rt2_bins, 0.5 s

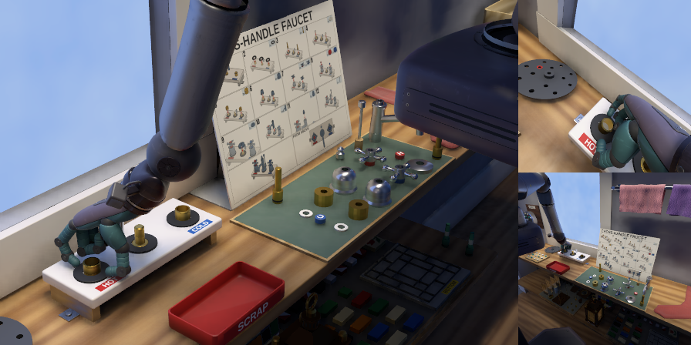R 497 382 49, -7 18 -98, 91 41 1, 29, tips 16 17 107, 16 78 108, 6 45 62, -10 43 56, -22 42 51. Base. Camera -370 872 734, 64 -61 -47, -69 -73 1

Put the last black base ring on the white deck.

0 128 128 128 128 128 128 160 127 121 131 127 135 135 128 128 128 128 128 128 128 128 128 128 128 128
